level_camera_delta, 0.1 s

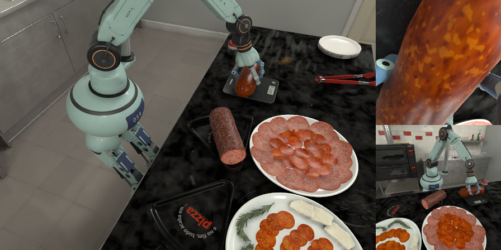R 267 681 928, 34 94 -9, 87 -34 -36, 71, tips 0 -58 145, 23 28 144, -23 28 144. Camera 733, -1 72 70, 100 1 0

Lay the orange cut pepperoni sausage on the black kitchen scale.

R499496500500500500485t500539493i477471486m522472487
